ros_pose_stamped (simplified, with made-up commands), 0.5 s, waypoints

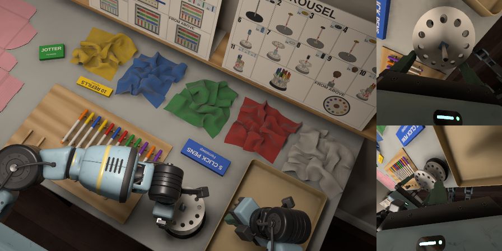R 625 -159 170, -10 51 -86, -11 -86 -50, 0. L 569 -6 108, 0 1 -100, -91 -42 0, 106. Base. Camera 406 -198 1163, 33 26 -91, 62 -79 0
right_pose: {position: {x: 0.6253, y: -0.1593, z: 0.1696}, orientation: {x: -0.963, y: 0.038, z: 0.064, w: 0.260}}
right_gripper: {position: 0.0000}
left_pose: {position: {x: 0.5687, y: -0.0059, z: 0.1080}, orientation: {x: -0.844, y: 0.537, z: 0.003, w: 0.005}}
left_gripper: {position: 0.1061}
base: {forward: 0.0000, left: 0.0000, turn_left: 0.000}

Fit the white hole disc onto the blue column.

right_pose: {position: {x: 0.6255, y: -0.1594, z: 0.1692}, orientation: {x: -0.963, y: 0.038, z: 0.064, w: 0.260}}
right_gripper: {position: 0.0003}
left_pose: {position: {x: 0.5687, y: -0.0059, z: 0.1070}, orientation: {x: -0.844, y: 0.537, z: 0.003, w: 0.005}}
left_gripper: {position: 0.1100}
